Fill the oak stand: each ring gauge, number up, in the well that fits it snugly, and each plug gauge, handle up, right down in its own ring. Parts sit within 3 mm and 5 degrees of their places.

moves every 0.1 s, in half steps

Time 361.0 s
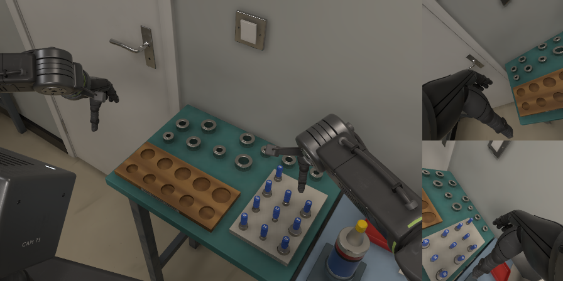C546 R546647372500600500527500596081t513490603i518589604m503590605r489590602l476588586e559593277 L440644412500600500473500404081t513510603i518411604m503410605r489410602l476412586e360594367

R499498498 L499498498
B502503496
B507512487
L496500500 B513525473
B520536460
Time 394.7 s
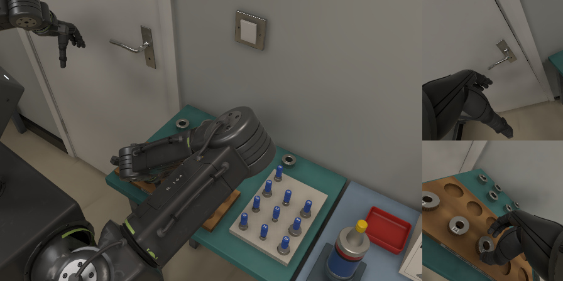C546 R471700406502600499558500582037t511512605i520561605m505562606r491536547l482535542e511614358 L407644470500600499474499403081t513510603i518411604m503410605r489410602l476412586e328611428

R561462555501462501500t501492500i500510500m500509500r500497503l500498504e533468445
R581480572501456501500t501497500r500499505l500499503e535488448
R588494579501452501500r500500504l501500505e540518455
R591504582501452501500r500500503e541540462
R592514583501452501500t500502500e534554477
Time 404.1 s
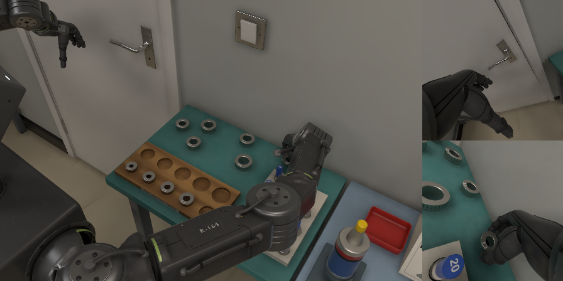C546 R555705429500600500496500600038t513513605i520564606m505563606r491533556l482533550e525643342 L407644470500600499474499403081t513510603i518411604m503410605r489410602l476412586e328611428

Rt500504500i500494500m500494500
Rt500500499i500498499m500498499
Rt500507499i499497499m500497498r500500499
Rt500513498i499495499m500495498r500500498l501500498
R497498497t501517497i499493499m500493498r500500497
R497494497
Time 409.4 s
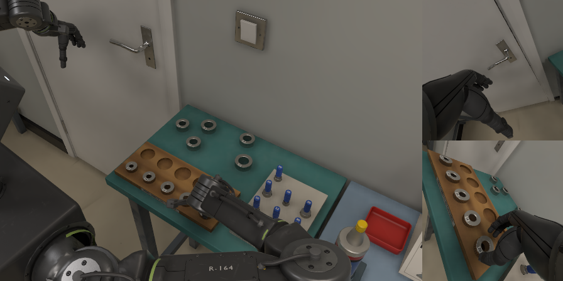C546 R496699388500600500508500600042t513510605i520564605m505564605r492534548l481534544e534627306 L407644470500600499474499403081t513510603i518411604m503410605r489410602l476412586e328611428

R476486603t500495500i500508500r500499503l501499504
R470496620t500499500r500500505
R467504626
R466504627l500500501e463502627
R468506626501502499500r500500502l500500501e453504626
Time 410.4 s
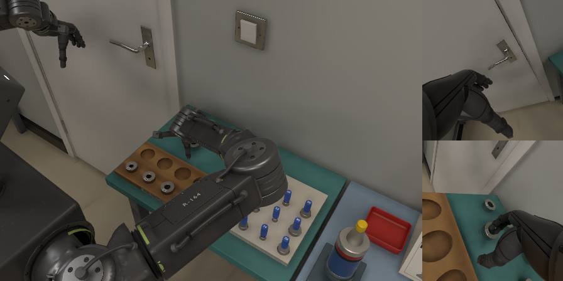C546 R484700439500600498508502600054t513506605i520572605m505573605r492533555l482533550e517627355 L407644470500600499474499403081t513510603i518411604m503410605r489410602l476412586e328611428

R470506626
R470506623
R475504607
R482502586503502500500
R490502552
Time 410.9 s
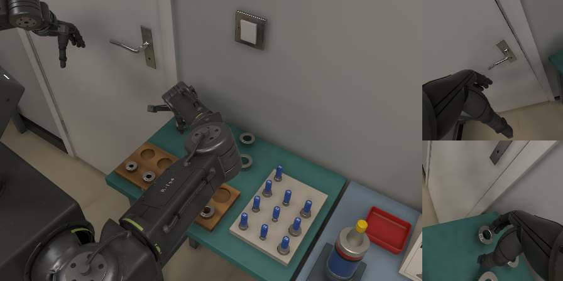C546 R478701464500600498508502600054t513506605i520572605m505573605r492533555l482533550e499635372 L407644470500600499474499403081t513510603i518411604m503410605r489410602l476412586e328611428

hold
hold
hold
R500498497
hold
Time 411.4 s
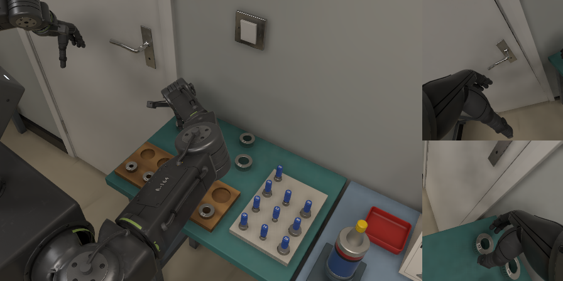C546 R477701467500600499509501600054t513506605i520572605m505573605r492533555l482533550e495637374 L407644470500600499474499403081t513510603i518411604m503410605r489410602l476412586e328611428

R500508497t500505500i500496500m501495500
R500528497501500499500e496534499
R500534497i500496500m500495500e496544496
R500522497t500504500i500495500m500495500e496534499
R501504496t500504500i500495500m500495500e500520497
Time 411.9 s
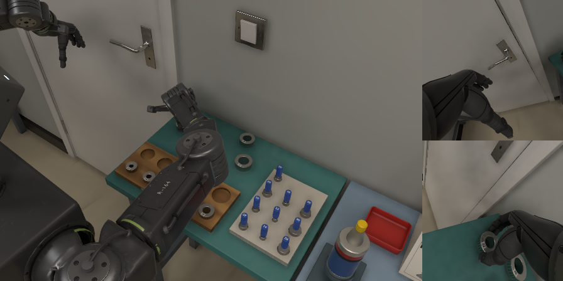C546 R477706467500600500509500600043t513511605i520567606m505567605r492533555l482533550e495642373 L407644470500600499474499403081t513510603i518411604m503410605r489410602l476412586e328611428

Rt500504500i500495500m500495500e500508500
Rt500499500i500494500m500495500
R500498497i500494500m500499500
Rt500504499i500499499m500498499
Rt501513498i499498499m500497498r500501499l500500499
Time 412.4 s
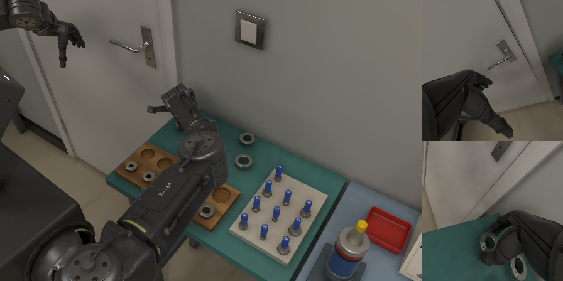C546 R477705467500600500509500600038t513511605i520561606m505562605r492533555l482533550e495643373 L407644470500600499474499403081t513510603i518411604m503410605r489410602l476412586e328611428

Rt501517497i499497499m500494498r500500497l501500498
Rt501514498i499495499
R497490492t500513498i499493499m500492498r500500498l501500498
R490478484499498501500t500513498r500500498l501500498
R476470465497496500500t500514498r500500498e525486486
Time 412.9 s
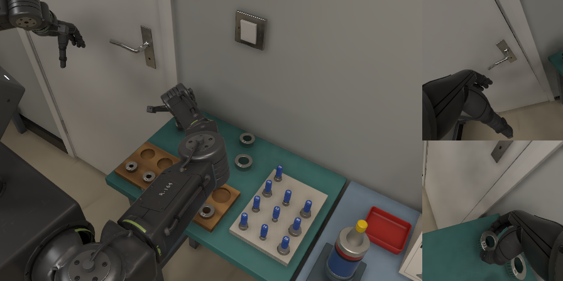C546 R477705466500600500509500600036t513514604i520562605m505562605r492534552l483533547e496642373 L407644470500600499474499403081t513510603i518411604m503410605r489410602l476412586e328611428

R456468442494494500500r500500498l500500498e534478480
R439472419493492501500t501516497i499493499r500500498l500500498e542472472
R428478405490490501500r500500498
R425486400490488501500l500501498
R424492398489488500500
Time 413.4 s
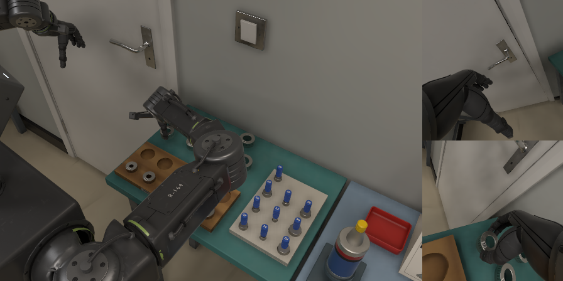C546 R465700451500600495503505600036t512514604i520562605m505563605r492533549l483533545e504637368 L407644470500600499474499403081t513510603i518411604m503410605r489410602l476412586e328611428

R431494405490490501500r499501499e517482489
R439494419492492500500
R456496442493494501500
hold
R490498484
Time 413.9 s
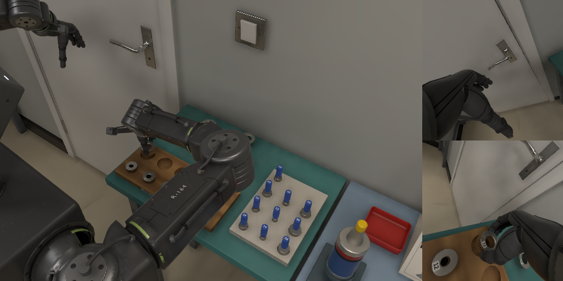C546 R454699436500600490498510600036t512514604i520562605m505563605r491534548l482534544e507634366 L407644470500600499474499403081t513510603i518411604m503410605r489410602l476412586e328611428

hold
hold
hold
R500504497500504500500
R500510497499506501500
R500514497
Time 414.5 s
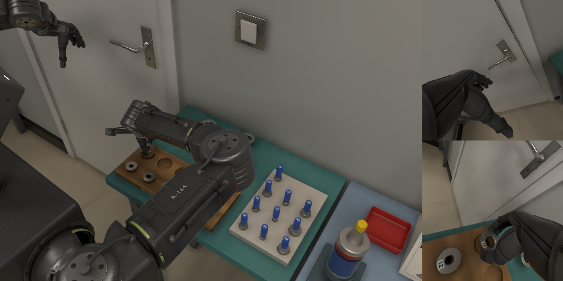C546 R453700436500599489499511599036t512514604i520562605m505563605r491534548l482534544e507635366 L407644470500600499474499403081t513510603i518411604m503410605r489410602l476412586e328611428

R500510497
R500506500
R500502503503500500500
R500502500508500500500
R500502497517500500500
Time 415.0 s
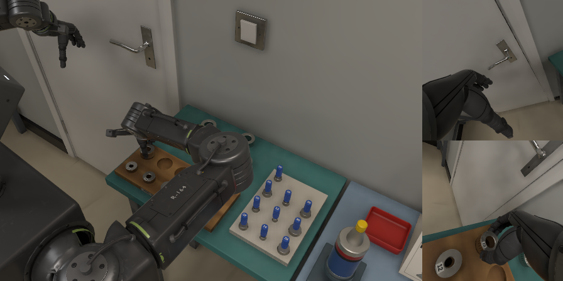C546 R453702436499600490500510600036t512514604i520562605m505562605r491534548l482534544e507636366 L407644470500600499474499403081t513510603i518411604m503410605r489410602l476412586e328611428

R501504493518500499500
R500508492517500500500
hold
R499506493
hold
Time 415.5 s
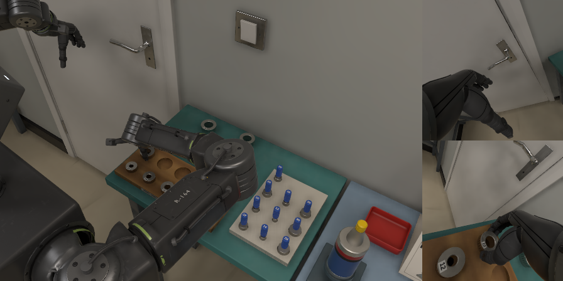C546 R453703436499600500500500600036t513514604i520562605m505562605r491534548l482534544e509639364 L407644470500600499474499403081t513510603i518411604m503410605r489410602l476412586e328611428

hold
hold
hold
R500502497500502500500t501508499i500496499m500496499
R500502497500504500500t500499500i500499500m500499500
R500502497500506500500i500501500m500501500
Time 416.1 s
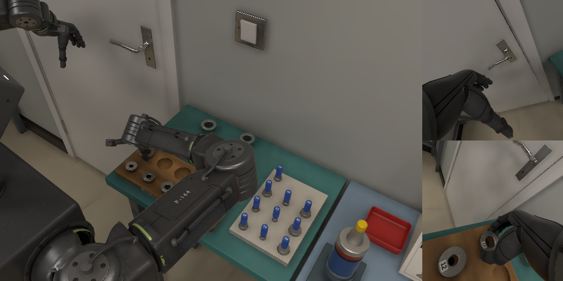C546 R453703436499600500501500600037t512513604i520562605m505563605r491534548l482534544e509639364 L407644470500600499474499403081t513510603i518411604m503410605r489410602l476412586e328611428

R500498497500506500500t500498500i500502500m500502500
R504482499500510500500t500498500i500503500m500503500
R513468501500512500500t500497500i500504500m500503500
R538462510500516500500t500493500i500509500m500508500r500500502l500500501e508472494
R566472518499520499500m500508500r500501504l500499504
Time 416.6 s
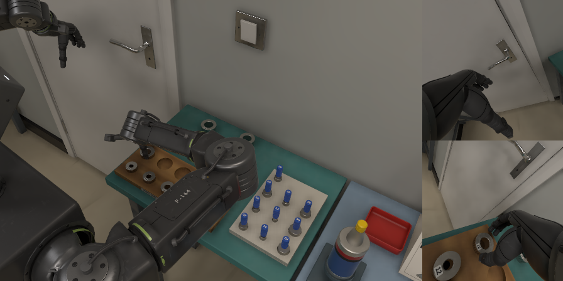C546 R455700436499600500508500600046t512509604i520567605m505567605r492534549l482534544e509637364 L407644470500600499474499403081t513510603i518411604m503410605r489410602l476412586e328611428

R592488530499524499500t500496500i500506500r500500504
R607502534500526500500
R612510535501526499500r500500502
R610514534501528499500r500500502l500500501e508510492
R595512530501524499500l500500501e503506497
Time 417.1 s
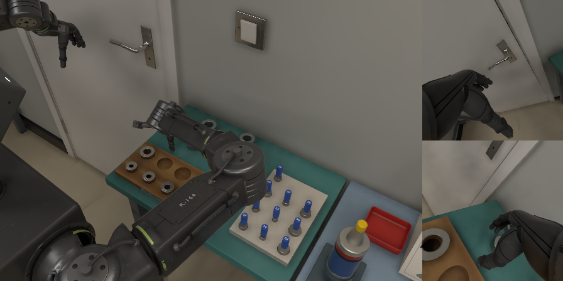C546 R476700444500600500526500597056t512505604i520573605m505573605r492534553l482533548e513637360 L407644470500600499474499403081t513510603i518411604m503410605r489410602l476412586e328611428

R576508523501520499500r500500502l500500501
R547504513l501500501
R524502504l501500501
Rl500500501
Rl500500501
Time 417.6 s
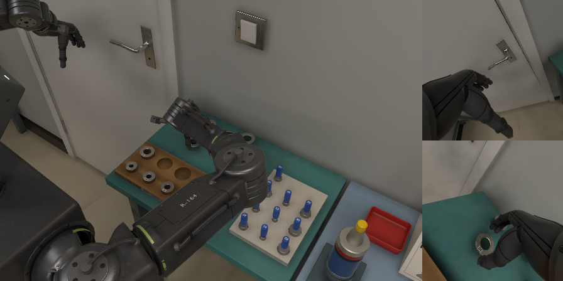C546 R486701447500600500534500594056t512505604i520573605m505573605r492534555l482533549e513638360 L407644470500600499474499403081t513510603i518411604m503410605r489410602l476412586e328611428

hold
hold
R499516499t501506500i500495500m500495500
R499532499
R500530497i500495500m500495500
R500514497t500505500i500495500m500495500
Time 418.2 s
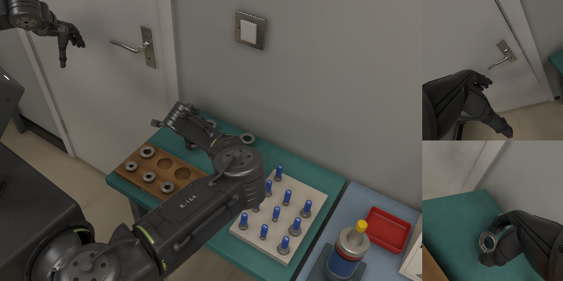C546 R486705447500600500534500594046t513510604i520568605m505569605r492534555l482533550e513640360 L407644470500600499474499403081t513510603i518411604m503410605r489410602l476412586e328611428

R500500497500500500500t500504500i500495500m500495500
R500496497t500504500i500495500m500495500
Rt500499500i500495500m500495500
Rt500503500i499498500m500499500
Rt500510499i499497499m500497499r500500498l500500499
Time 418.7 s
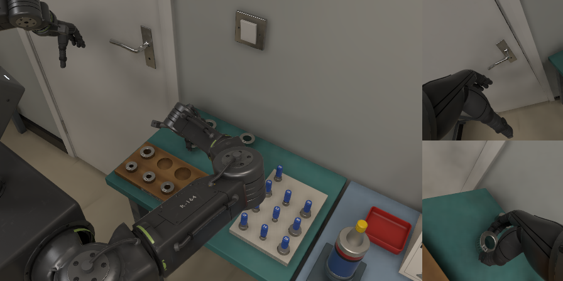C546 R486705447500600500534500594040t513511604i520563606m505564605r492534555l482533550e513640360 L407644470500600499474499403081t513510603i518411604m503410605r489410602l476412586e328611428

Rt501517498i499495499m500496499l501500498
Rt501517497m500494498r500500497
R499496496t501516497i499491499m500492498l501500498
R494482492499500501500r500500498l501500498
R486466483496498501500r500500498
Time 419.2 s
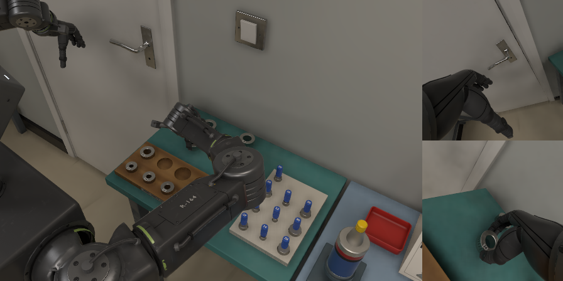C546 R486705447500600500534500594038t513514604i520564606m506565605r492534552l483533547e513640360 L407644470500600499474499403081t513510603i518411604m503410605r489410602l476412586e328611428

R466458460493496501500r500500498l500500498
R441460438492492503500e513466490
R424474418490490504500m499491498r500500498l500500498e514474486
R418486412489490503500e508482492
R425496419489492503500e503490494
